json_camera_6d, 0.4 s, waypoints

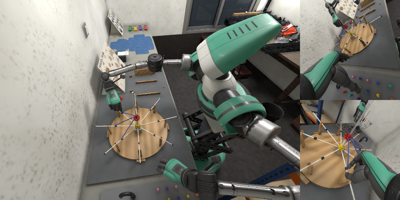R -192 57 911, 13 71 69, 38 61 -70, 5, tips 15 32 124, 16 61 125, 6 44 74, -9 40 66, -21 39 60. L 104 312 595, 2 69 72, 68 52 -52, 96, tips 15 12 123, 21 -106 124, 4 -106 125, -12 -107 122, -28 -104 102. Base. Camera 826, -2 -69 -73
{"right": {"position": [-0.192, 0.057, 0.911], "rotation": [0.915, -0.354, 0.192, 0.381, 0.607, -0.698], "gripper": 0.005, "thumb": [0.015, 0.032, 0.124], "index": [0.016, 0.061, 0.125], "middle": [0.006, 0.044, 0.074], "ring": [-0.009, 0.040, 0.066], "little": [-0.021, 0.039, 0.060]}, "left": {"position": [0.104, 0.312, 0.595], "rotation": [0.734, -0.502, 0.457, 0.679, 0.521, -0.518], "gripper": 0.096, "thumb": [0.015, 0.012, 0.123], "index": [0.021, -0.106, 0.124], "middle": [0.004, -0.106, 0.125], "ring": [-0.012, -0.107, 0.122], "little": [-0.028, -0.104, 0.102]}, "base": [0.000, 0.000, 0.000]}

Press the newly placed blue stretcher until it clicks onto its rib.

{"right": {"position": [-0.192, 0.067, 0.922], "rotation": [0.915, -0.357, 0.191, 0.382, 0.605, -0.699], "gripper": 0.005, "thumb": [0.015, 0.032, 0.125], "index": [0.015, 0.062, 0.125], "middle": [0.006, 0.044, 0.074], "ring": [-0.009, 0.040, 0.066], "little": [-0.021, 0.039, 0.060]}, "left": {"position": [0.104, 0.312, 0.595], "rotation": [0.734, -0.502, 0.457, 0.679, 0.521, -0.518], "gripper": 0.096, "thumb": [0.015, 0.012, 0.123], "index": [0.021, -0.106, 0.124], "middle": [0.004, -0.106, 0.125], "ring": [-0.012, -0.107, 0.122], "little": [-0.028, -0.104, 0.102]}, "base": [0.000, 0.000, 0.000]}
